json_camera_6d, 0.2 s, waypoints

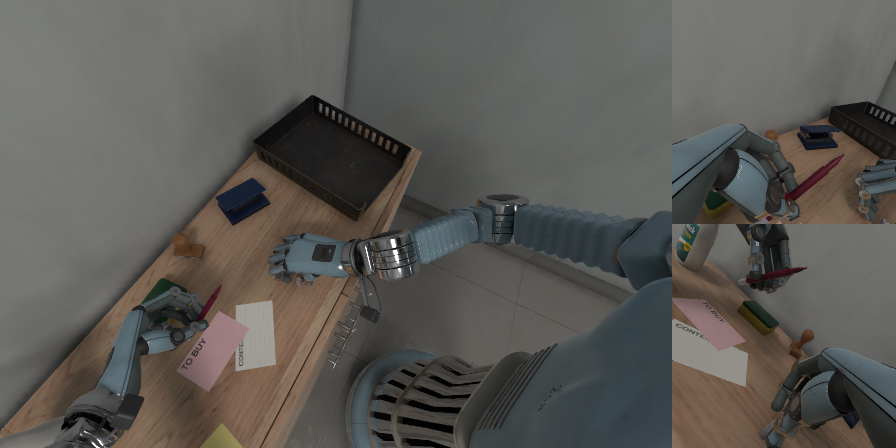R -78 113 637, -6 50 86, -97 -25 8, 26, tips 16 69 127, 25 111 127, 6 112 127, -11 112 122, -28 115 106. L -232 157 502, 63 13 76, 52 66 -54, 5, tips 16 -76 126, 25 -98 127, 7 -98 127, -11 -97 122, -28 -97 106. Camera 1448, 6 -50 -86
{"right": {"position": [-0.078, 0.113, 0.637], "rotation": [-0.253, 0.830, -0.497, -0.966, -0.248, 0.078], "gripper": 0.026, "thumb": [0.016, 0.069, 0.127], "index": [0.025, 0.111, 0.127], "middle": [0.006, 0.112, 0.127], "ring": [-0.011, 0.112, 0.122], "little": [-0.028, 0.115, 0.106]}, "left": {"position": [-0.232, 0.157, 0.502], "rotation": [0.572, -0.742, -0.349, 0.522, 0.658, -0.544], "gripper": 0.005, "thumb": [0.016, -0.076, 0.126], "index": [0.025, -0.098, 0.127], "middle": [0.007, -0.098, 0.127], "ring": [-0.011, -0.097, 0.122], "little": [-0.028, -0.097, 0.106]}}

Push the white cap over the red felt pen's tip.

{"right": {"position": [-0.078, 0.117, 0.643], "rotation": [-0.254, 0.826, -0.503, -0.966, -0.246, 0.083], "gripper": 0.013, "thumb": [0.016, 0.074, 0.126], "index": [0.025, 0.103, 0.127], "middle": [0.007, 0.104, 0.127], "ring": [-0.011, 0.104, 0.122], "little": [-0.028, 0.106, 0.106]}, "left": {"position": [-0.231, 0.156, 0.503], "rotation": [0.582, -0.736, -0.346, 0.517, 0.663, -0.542], "gripper": 0.000, "thumb": [0.016, -0.081, 0.124], "index": [0.025, -0.095, 0.126], "middle": [0.006, -0.096, 0.126], "ring": [-0.011, -0.095, 0.122], "little": [-0.028, -0.097, 0.106]}}
